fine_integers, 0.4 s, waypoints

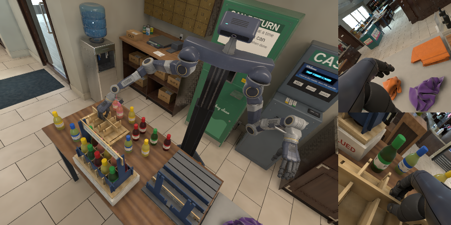R 321 -681 79, 6 -2 -100, 94 -35 6, 1, tips 15 40 124, 24 56 125, 7 56 125, -10 43 56, -22 42 51. L 424 409 348, 24 1 -97, -97 -4 -24, 96, tips 15 12 123, 21 -106 124, 4 -106 125, -13 -107 122, -28 -104 102. Base. Camera 1028 -67 1013, -72 -14 -67, -33 93 15
32131,-68115,7931,25387,17658,529,56,1495,4004,12440,2378,5554,12508,681,5566,12515,-998,4292,5561,-2174,4154,5098,42365,40873,34760,-21292,20489,-2509,9600,1505,1199,12309,2110,-10566,12423,398,-10620,12530,-1255,-10689,12155,-2814,-10437,10222,0,0,0

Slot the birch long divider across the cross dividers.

32017,-68195,6751,25391,17640,515,37,1789,6016,11636,2193,4502,12098,548,4386,11920,-1015,4277,5555,-2106,4074,5170,42390,40871,34751,-21289,20490,-2506,9600,1501,1195,12310,2112,-10563,12425,398,-10616,12531,-1257,-10692,12153,-2815,-10435,10223,-1,1,-2
